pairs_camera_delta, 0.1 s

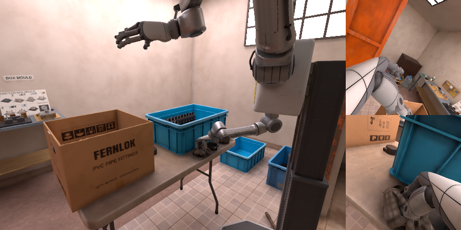R 190 273 1230, -15 99 6, -80 -16 57, 0, tips 17 39 135, 26 53 135, 7 53 135, -11 47 60. L -150 -275 648, -72 21 66, 65 -12 75, 104, tips 9 10 133, 25 -112 135, 7 -113 135, -11 -113 131. Base. Camera 612, -1 -96 -26

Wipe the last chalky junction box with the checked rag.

R: position x=+9 y=+7 z=+1 rotation rx=-0.3 ry=+0.1 rz=-0.3 thumb thumb_x=+5 thumb_y=+38 thumb_z=-19 index index_x=-7 index_y=-19 index_z=-9 middle middle_x=-2 middle_y=-18 middle_z=-10 ring ring_x=+0 ring_y=+0 ring_z=+0 | L: position x=-4 y=+2 z=+0 | base forward=+0 left=+0 turn_left=+0.0
